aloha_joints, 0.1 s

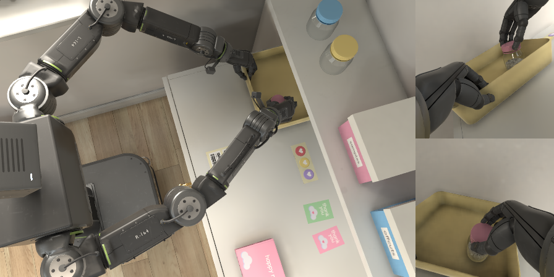R joints 77 -6 -73 31 57 -39 61, 733 92 81, 10 54 -84, 99 -15 3, 40, tips 13 12 104, 18 64 105, 4 66 105, -10 60 102, -23 61 92. L joints 82 47 -103 75 -84 13 -165, 676 213 42, 21 -38 -90, -93 20 -30, 0, tips 15 -30 104, 19 -42 105, 3 -41 103, -10 -39 103, -23 -41 92. Torso joints 644. Camera 409 -207 1203, 7 21 -97, 96 -28 0
[1.435, 0.824, -1.797, 1.313, -1.471, 0.233, -2.885, 0.00, 0.015, -0.030, 0.104, 0.019, -0.042, 0.105, 0.003, -0.041, 0.103, -0.010, -0.039, 0.103, -0.023, -0.041, 0.092, 1.340, -0.112, -1.281, 0.543, 0.991, -0.689, 1.060, 0.50, 0.013, 0.012, 0.104, 0.018, 0.064, 0.105, 0.004, 0.066, 0.105, -0.010, 0.060, 0.102, -0.023, 0.061, 0.092, 0.644]

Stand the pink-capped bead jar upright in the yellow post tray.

[1.428, 0.821, -1.788, 1.304, -1.459, 0.233, -2.904, 0.01, 0.009, -0.050, 0.095, 0.017, -0.032, 0.101, 0.003, -0.041, 0.103, -0.010, -0.040, 0.102, -0.023, -0.041, 0.092, 1.342, -0.115, -1.278, 0.535, 0.996, -0.690, 1.052, 0.52, 0.013, 0.011, 0.104, 0.018, 0.065, 0.105, 0.004, 0.068, 0.105, -0.010, 0.061, 0.102, -0.023, 0.063, 0.092, 0.644]
